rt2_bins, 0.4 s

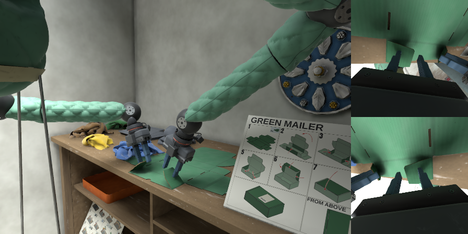R 535 -308 51, 18 36 -92, -43 -81 -40, 44. L 602 -180 52, -19 -35 -92, -42 -82 40, 44. Base. Camera -293 -523 379, 96 23 -15, 23 -97 1

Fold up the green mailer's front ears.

0 128 130 124 122 130 128 153 126 126 122 131 125 128 154 128 128 128
